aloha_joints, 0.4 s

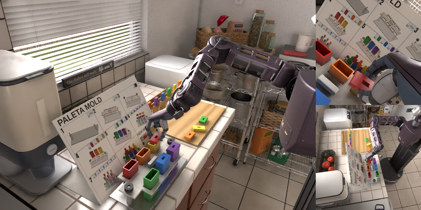R joints 105 13 -113 101 61 -68 109, 530 54 134, 2 14 -99, 99 -15 -1, 24, tips 13 21 104, 19 57 105, 6 57 105, -8 35 48, -18 34 43. Torso joints 728. Base. Camera 353 724 643, 22 -85 -48, -96 -27 3
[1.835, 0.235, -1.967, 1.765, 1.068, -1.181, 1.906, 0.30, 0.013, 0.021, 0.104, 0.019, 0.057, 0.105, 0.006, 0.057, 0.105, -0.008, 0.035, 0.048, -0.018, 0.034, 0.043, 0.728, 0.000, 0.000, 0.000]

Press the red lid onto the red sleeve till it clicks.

[1.716, -0.102, -1.825, 1.256, 1.113, -1.295, 1.789, 0.11, 0.016, 0.050, 0.092, 0.018, 0.042, 0.100, 0.005, 0.042, 0.099, -0.008, 0.035, 0.047, -0.018, 0.034, 0.043, 0.728, 0.000, 0.000, 0.000]
